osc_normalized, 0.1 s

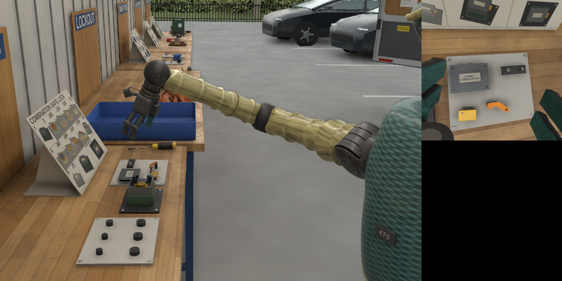R 559 -824 179, 25 -32 -91, -70 -71 6, 112. Base. Camera 961 609 660, -41 -85 -33, -90 43 2

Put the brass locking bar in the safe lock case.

[-0.034, 0.053, -0.037, 0.042, 0.057, 0.049, -0.75, 0.000, 0.000, 0.000]
